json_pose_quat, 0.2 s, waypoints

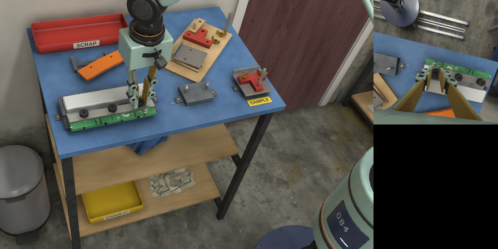R 588 -521 950, 0 0 -100, 100 9 0, 24. Camera 911 261 1869, -35 -54 -76, -91 37 15
{"arm": {"position": [0.588, -0.521, 0.950], "rotation": [0.001, -0.675, -0.738, 0.001], "gripper": 0.024}}

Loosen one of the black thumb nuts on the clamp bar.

{"arm": {"position": [0.588, -0.521, 0.949], "rotation": [0.001, -0.544, -0.839, 0.001], "gripper": 0.014}}
